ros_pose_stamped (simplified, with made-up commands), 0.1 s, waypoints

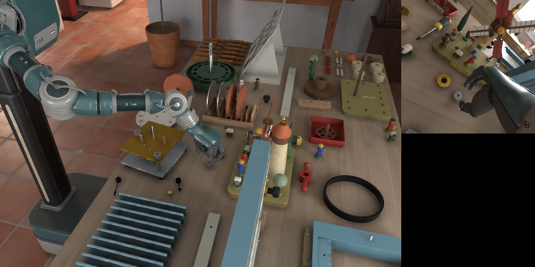R 746 -159 855, -1 -1 -100, 100 -5 -1, 33, tips 15 23 124, 24 71 125, 6 71 125, -10 40 66, -21 39 60. Base. Camera 952 -995 1622, -21 76 -62, 97 25 -2
pose: {position: {x: 0.7461, y: -0.1591, z: 0.8548}, orientation: {x: -0.725, y: -0.689, z: 0.007, w: 0.002}}
gripper: {position: 0.0335}
thumb: {thumb_x: 0.0153, thumb_y: 0.0226, thumb_z: 0.1241}
index: {index_x: 0.0236, index_y: 0.0709, index_z: 0.1254}
middle: {middle_x: 0.0061, middle_y: 0.0712, middle_z: 0.1252}
ring: {ring_x: -0.0100, ring_y: 0.0401, ring_z: 0.0658}
little: {little_x: -0.0214, little_y: 0.0388, little_z: 0.0596}
base: {forward: 0.0000, left: 0.0000, turn_left: 0.000}

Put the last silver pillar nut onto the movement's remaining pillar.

pose: {position: {x: 0.7458, y: -0.1591, z: 0.8459}, orientation: {x: -0.725, y: -0.689, z: 0.006, w: -0.001}}
gripper: {position: 0.0337}
thumb: {thumb_x: 0.0154, thumb_y: 0.0225, thumb_z: 0.1241}
index: {index_x: 0.0236, index_y: 0.0713, index_z: 0.1254}
ring: {ring_x: -0.0100, ring_y: 0.0401, ring_z: 0.0659}
little: {little_x: -0.0208, little_y: 0.0389, little_z: 0.0590}
base: {forward: 0.0002, left: -0.0001, turn_left: -0.001}
